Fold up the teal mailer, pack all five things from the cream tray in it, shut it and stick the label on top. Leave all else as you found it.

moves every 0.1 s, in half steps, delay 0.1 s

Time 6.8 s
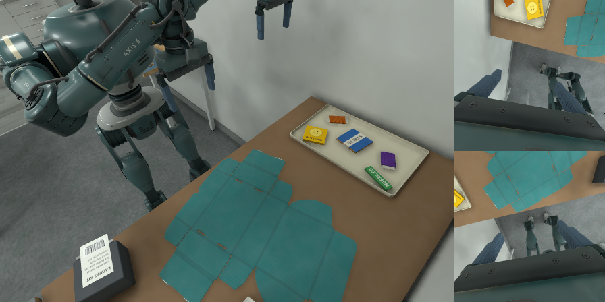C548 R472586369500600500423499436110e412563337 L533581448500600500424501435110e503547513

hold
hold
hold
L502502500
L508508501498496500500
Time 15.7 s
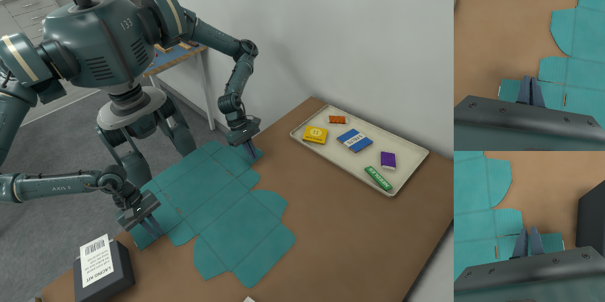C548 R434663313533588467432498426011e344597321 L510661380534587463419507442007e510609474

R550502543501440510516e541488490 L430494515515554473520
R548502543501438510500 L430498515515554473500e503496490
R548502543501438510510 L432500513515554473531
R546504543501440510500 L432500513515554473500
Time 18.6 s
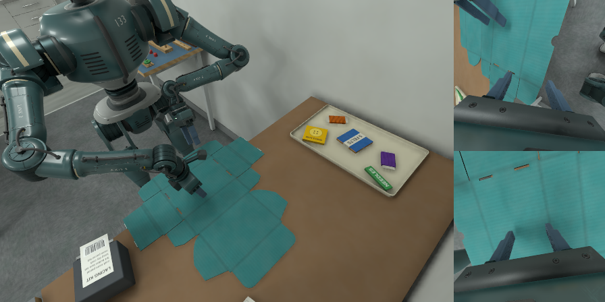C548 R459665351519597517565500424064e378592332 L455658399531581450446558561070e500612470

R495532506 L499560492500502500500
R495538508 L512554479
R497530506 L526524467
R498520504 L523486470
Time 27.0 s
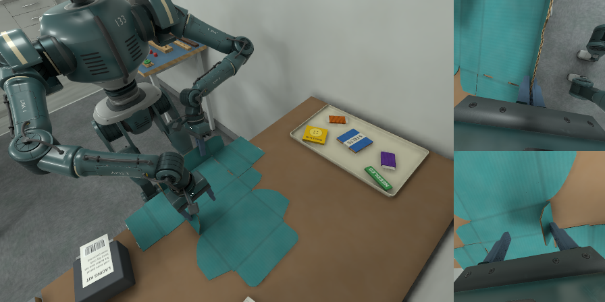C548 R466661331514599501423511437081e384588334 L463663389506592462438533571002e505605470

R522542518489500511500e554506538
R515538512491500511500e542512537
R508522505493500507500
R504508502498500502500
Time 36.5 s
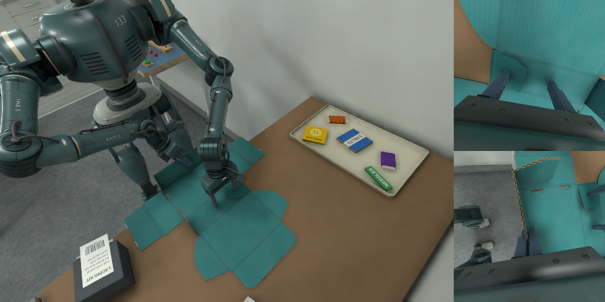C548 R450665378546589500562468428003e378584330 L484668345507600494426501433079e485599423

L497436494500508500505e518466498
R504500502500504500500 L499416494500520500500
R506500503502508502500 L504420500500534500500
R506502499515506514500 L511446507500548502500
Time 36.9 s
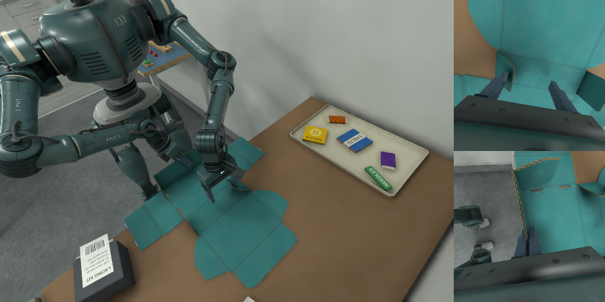C548 R451665379546589500561469427003e378585330 L484654345507600493419501441084e490592423

R505502492526502523500 L521478514500558500500
R505500490528502525500 L524494517500562500500
R505500492524502521500 L524496517500562500504
R502500496515502512500 L526496517500562500500
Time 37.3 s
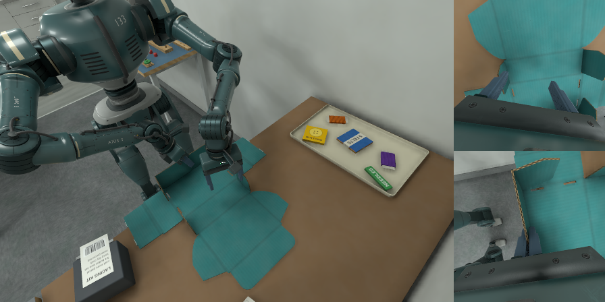C548 R452664378535593513562487423003e379581330 L487649347503600492403501474084e493591427

L526496517500562500504e518490520
L524496517498562500500e518488518
L522496518498562500500
L522496520500562500500
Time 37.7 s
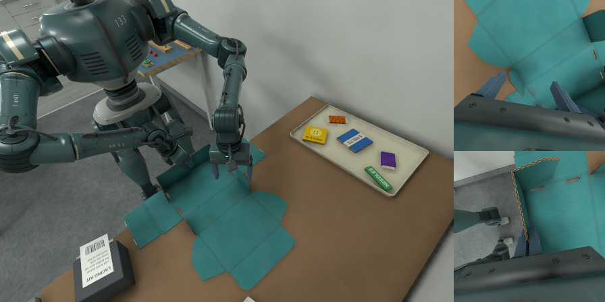C548 R452664377530594519562496422003e380580330 L493648351499600491402501520092e498589431

L524496521500564500500
L524498519500564500500
L524504519500558500500
L517532514500542500500
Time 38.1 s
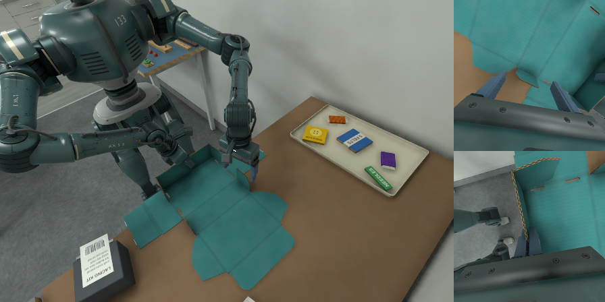C548 R452664377530594519562495422003e380580330 L498648355494600492422500562092e500588434

L507560511500524500500
L497560514
L490538521500502500495
L483510530e517500530
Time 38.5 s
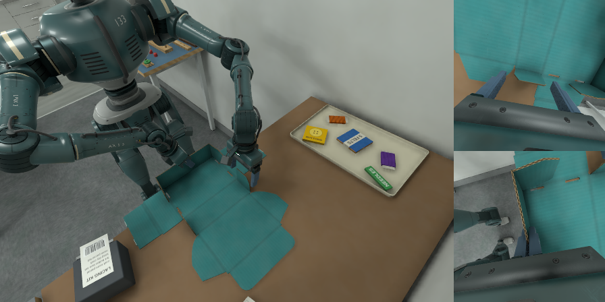C548 R452664377530594519562496422003e380580330 L500657358492600494437500578092e499592436

L478486536500500500495
L474474535
L472474535502500500494
L468478537
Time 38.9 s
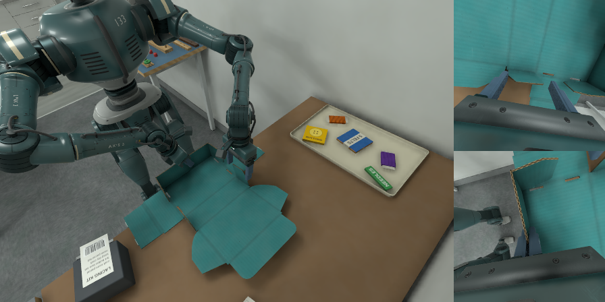C548 R451664378529594520564497423003e380580330 L496655364494600493437502578084e504591443

L466484541504500502493
R509500489 L463494542
L466502541
L477508528
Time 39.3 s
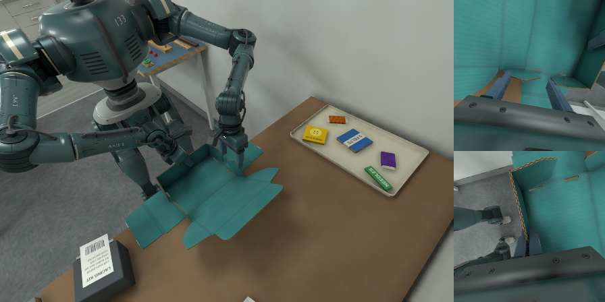C548 R451664379529594521564497423003e380580330 L490650371495600492437503577073e507590450

hold
L495512506
hold
L495512508506500505492
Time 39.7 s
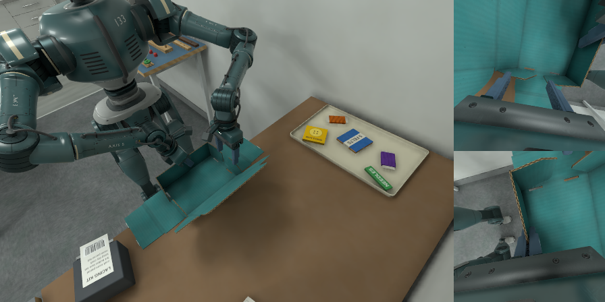C548 R451664379529594521564497423003e380580330 L488650374495600492437503577073e508590452

R505500494498502500500 L488514517506496505500
R500500500500500500500 L481516526506490503489
L481520528504492502500
L481524526504496502495
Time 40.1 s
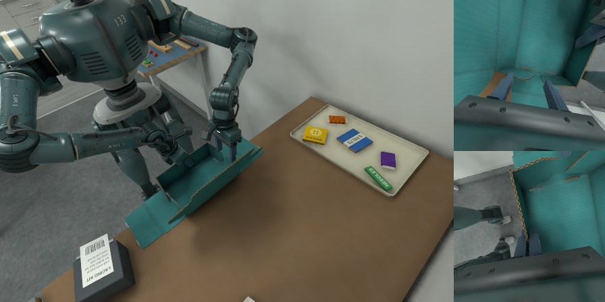C548 R451664379528594521565497424003e380580330 L485650377494599492434503575061e508591455

L483528524
L484526518
L493522511
hold
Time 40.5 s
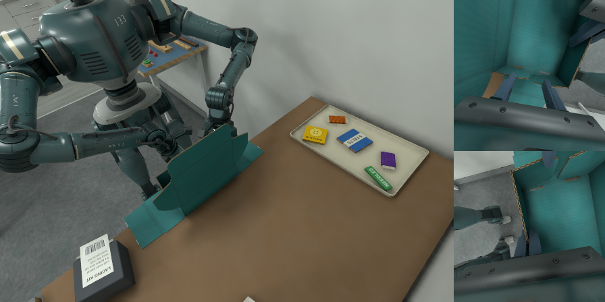C548 R451664379529594521565497424003e380580330 L483652380494599491433503574054e508592457

L493520509
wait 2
L497520506
R502500498500502500519 L500520502
L500520500
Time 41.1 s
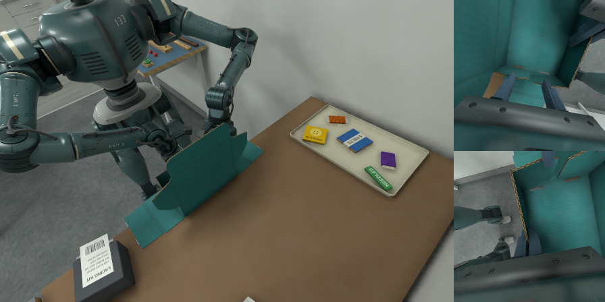C548 R451664379529594521565497424003e380580330 L483653380494599492433502574054e508592457

hold
hold
R498496498
R488470495498500500500
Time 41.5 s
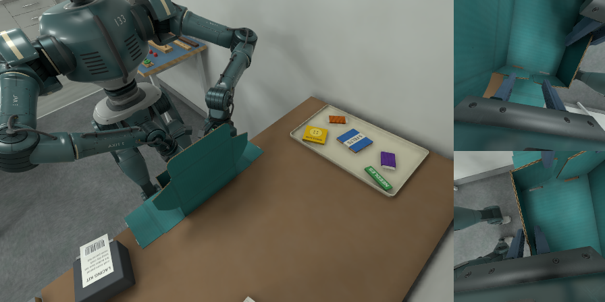C548 R451664379529594520564497423022e380580330 L483652380494599492433502574054e508592456

R477442490496502500500e476454483
R456430475500512498500e442450474
R438436459506528499494e411460470
R427462446514542499500e386482474
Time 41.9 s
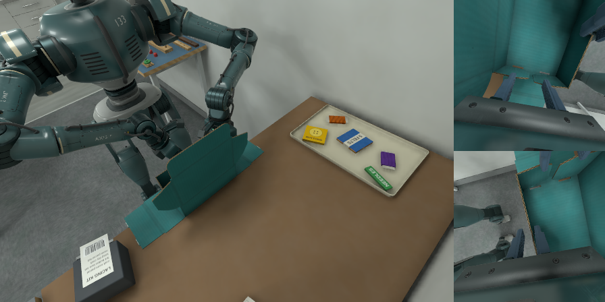C548 R445654376531593518561495421022e373573326 L483652380494599492433502574054e508592456

R424486440520554500491e375496483
R424498438522558500500e370508494
R426500436522558500497e371510506
R427504434524558501500e372504517
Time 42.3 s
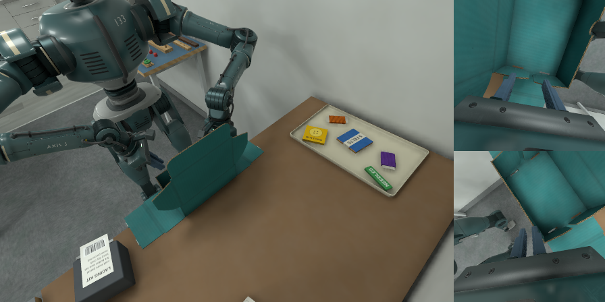C548 R429648364538591517528506404012e347571323 L483652380494599492433502574054e508592456

R431510430524556499500
R435518427526556499500
R440526423530556499500
R444532422532554499500
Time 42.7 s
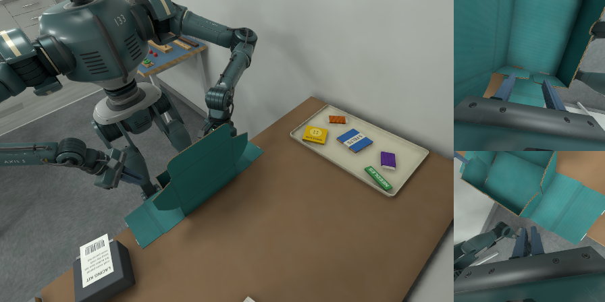C548 R413650350546587515487523404008e321572328 L483652380494599492433502574054e508592456

R446536420530554499492
R448538418530554497500
R450536418530552497500
R459530431526542499500
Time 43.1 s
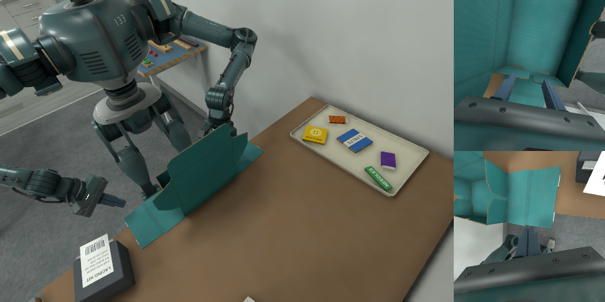C548 R401657334554583515452545425000e308573335 L483652380494599492433502574054e508592456

R469522448518532498500
R485512472510518499500
hold
R502502500
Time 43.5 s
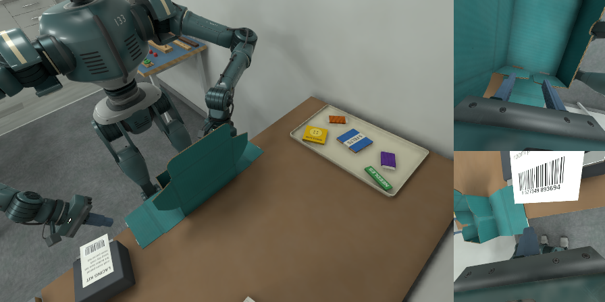C548 R394662323559580513437555445000e305574337 L483652380494599492433502574054e508592456

hold
hold
hold
R502502498
R504504498
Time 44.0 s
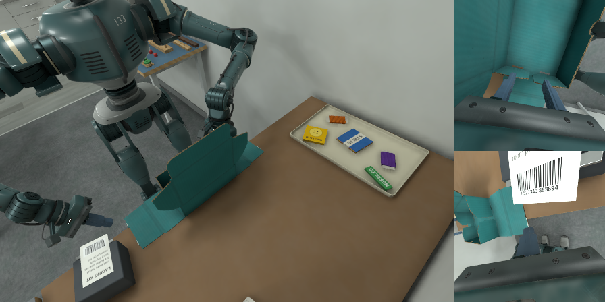C548 R394662323559580513437555446000e305574337 L483652380494599492433502574054e508592456

hold
hold
hold
R502526500
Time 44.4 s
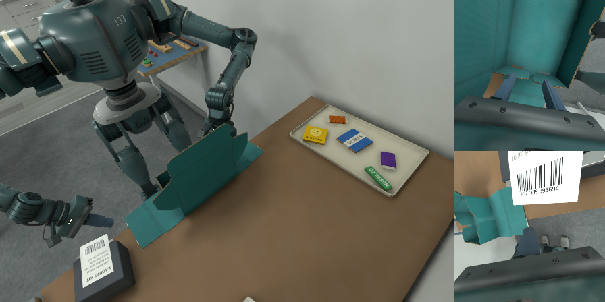C548 R394662323559580513437555446000e305575337 L483652380494599492433502574054e508592456

R504550502
R506568505e534524482
R510568505
R519554514
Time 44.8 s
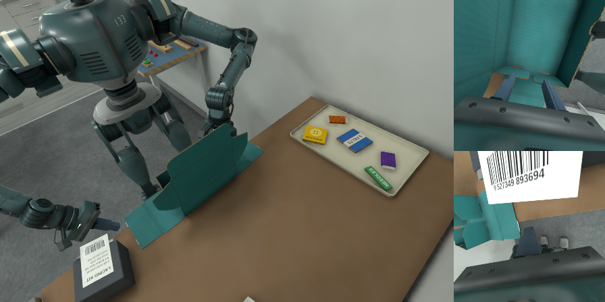C548 R395673324559580513437555446000e310578335 L483652380494599492433502574054e508592456

R528534525
R529518525
R524504519
R515484512
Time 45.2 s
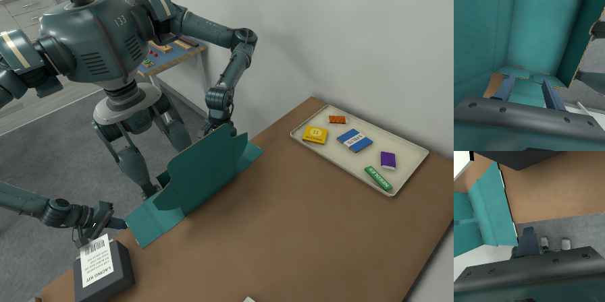C548 R400679328559580513437555446000e317582331 L483652380494599492433502574054e508592456

R513462507502500498500
R518440504
R526426499502500496500
R546428487501504490500e502474496
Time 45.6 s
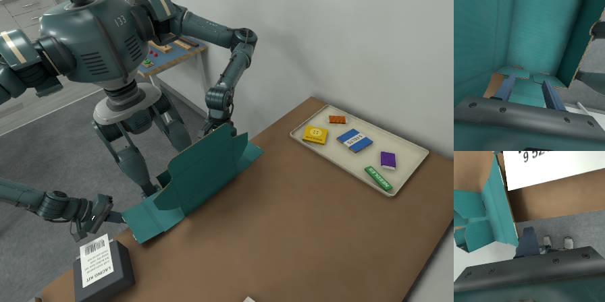C548 R404668329560579513438557446000e315576331 L483652380494599492433502574055e508592456

R561438476499506488514
R571444475499506488513
R571448479497506490526
R565452493497506492500e534484485
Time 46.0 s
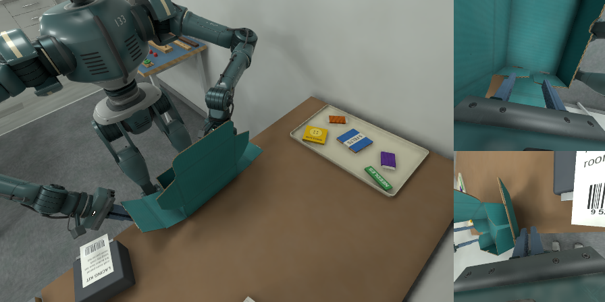C548 R417655325567573509440562448016e320572329 L483652380494599492433502574054e508592456

R557456508496504496523e527486489
R549464515496504498500e521494492
R542474519496504500519e523498492
R538484524496502504500e525504493
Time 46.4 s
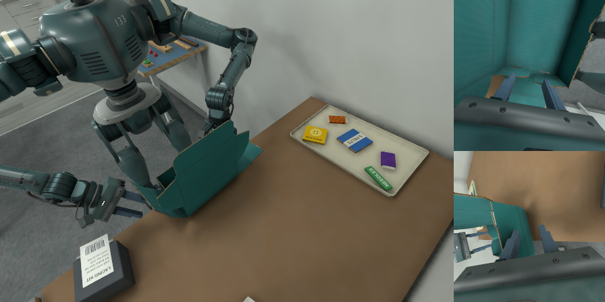C548 R427648327569572506440561448044e324571327 L483652380494599492433502574055e508592456

R535490526493502507519e531504491
R535500528489502509500
R539506530487502509510
R544516537487502511500
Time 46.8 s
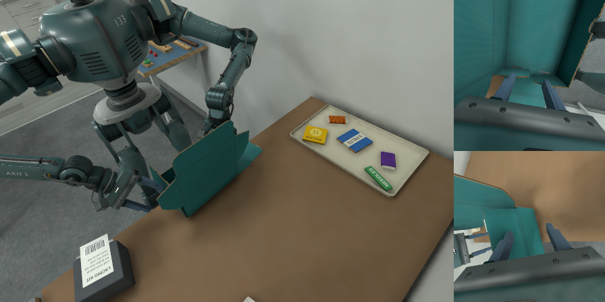C548 R434646332565576500437554445071e331572325 L483652380494599492433502574054e508592456

R548524541485502512500
R544536537480502516500
R535548530474502521486
R516558516469502525500e588524505
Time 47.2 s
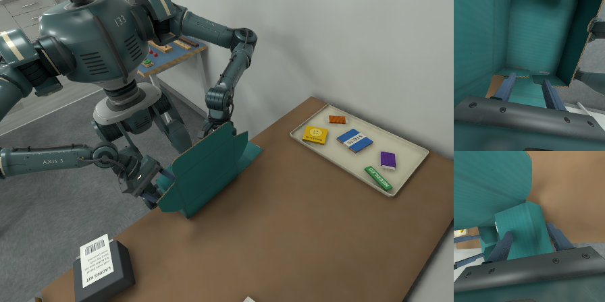C548 R443652340557581488430540440071e345578324 L483652380494599492433502574055e508592456

R502560502469502527477
R491552491473502527500 L502514504504498500500
R487542487479500524481 L502510504
R488534485482500520500 L500508504
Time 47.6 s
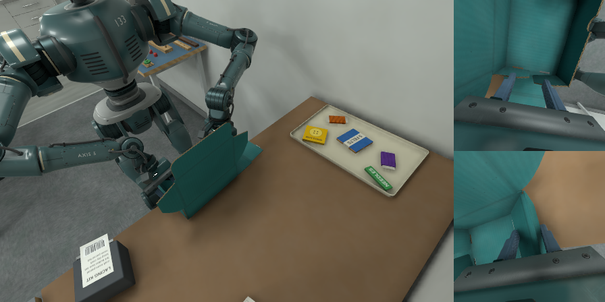C548 R444662340541586469425513435040e361582325 L483652380494600492433502574055e508592456

R488524485484500518500
R493512491491500513500
R495508493
hold
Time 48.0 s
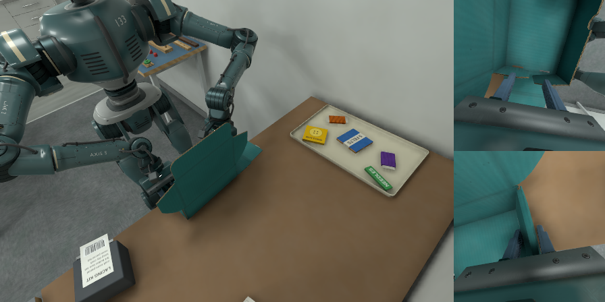C548 R443665339533587462424500435031e367584326 L483652380494600493433501574056e508592456

hold
R497510494500494502495
R497514494500490502469
R491514491498492502500
R489514489
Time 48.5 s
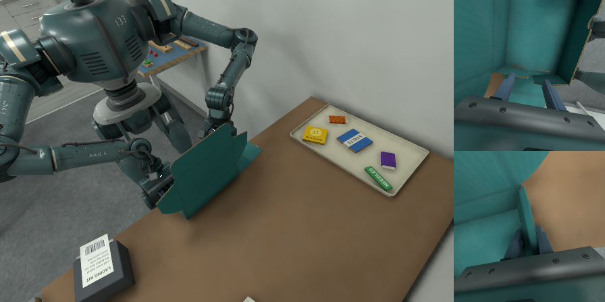C548 R443665339535586463427500432026e366584326 L483652380494600493433501574056e508592456

R489514491499500506500
hold
R493516493
hold
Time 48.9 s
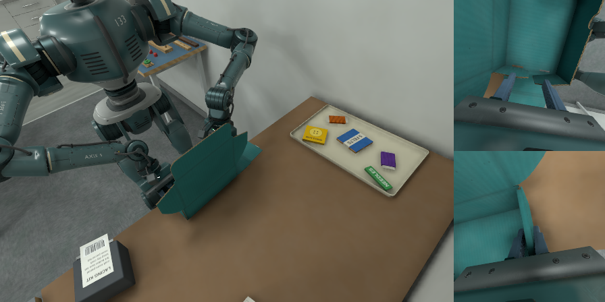C548 R442665338537586465428502430016e364583326 L483652380494600493433501574055e508592456

hold
R498530500502500502497e508506503
R498544500502500502500
R498558500
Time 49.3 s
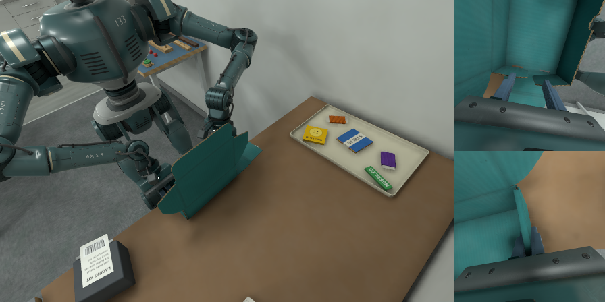C548 R442665337535586463428499430009e365583326 L483652380494600493433502574056e508592456

R498560500502500502508
R496554500
hold
R502502496500500500500 L502504496500500500500
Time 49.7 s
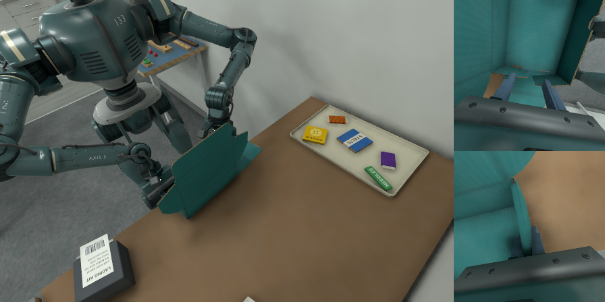C548 R442669338533588465428499430010e367584326 L483652381494600492433502574055e508592456

hold
R507502495
hold
hold
